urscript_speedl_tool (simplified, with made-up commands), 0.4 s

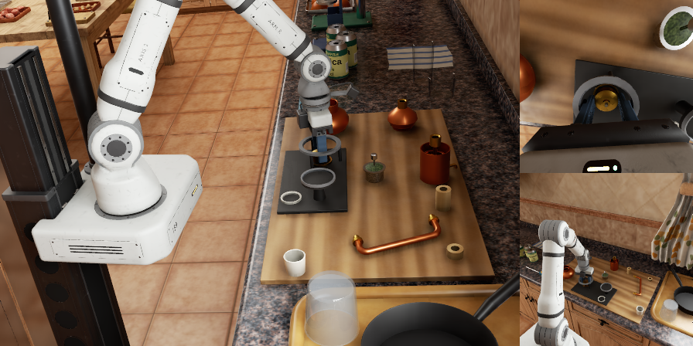R 61 738 1361, 1 100 1, 14 1 -99, 41. Camera 784, -6 50 87, 99 11 0

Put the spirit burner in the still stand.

speedl(in_tool([0.002, 0.000, 0.017, 0.00, 0.00, 0.00]), a=5)
rq_move(138)
